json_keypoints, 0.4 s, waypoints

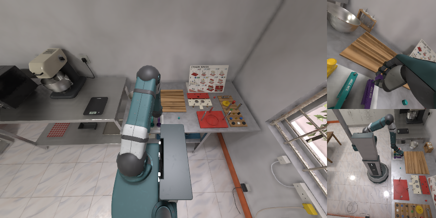R -17 -482 81, 3 -8 -100, -25 -97 7, 7, tips 15 37 123, 25 60 125, 5 58 124. Base. Head -90 53. Camera -60 99 922, 0 -60 -80, -100 0 0
{"arm": {"points": [-20.7, -472.8, 200.5, -13.5, -468.8, 80.0, -20.4, -495.0, 81.8], "thumb": [15.0, 36.6, 123.5], "index": [24.7, 59.8, 125.0], "middle": [5.1, 57.7, 124.4]}, "base": [0.0, 0.0, 0.000], "head": [-1.572, 0.925]}

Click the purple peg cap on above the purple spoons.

{"arm": {"points": [-20.8, -472.9, 206.4, -14.5, -472.3, 86.1, -19.5, -491.6, 87.4], "thumb": [18.8, 64.5, 110.6], "index": [21.5, 45.3, 119.3], "middle": [5.1, 44.0, 117.5]}}
